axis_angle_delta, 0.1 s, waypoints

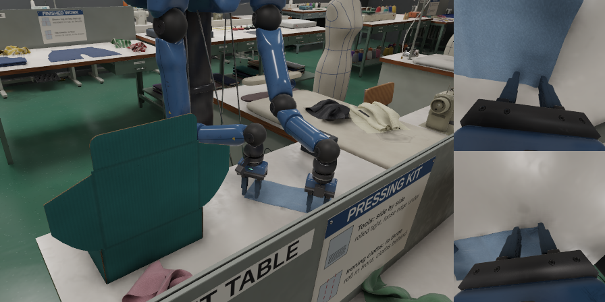R 404 -99 34, 1 -1 -100, -85 -52 0, 36. L 589 38 14, 1 -2 -100, 85 53 0, 41. Base. Camera 1158 -789 724, -70 54 -46, 60 80 3

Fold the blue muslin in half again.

right position: 0.0 0.0 0.0
left position: 0.3 0.2 -0.1; rotation: -0.68 -0.65 -0.35 0.1; gripper: 4.1
base: 0.0 0.0 0.0
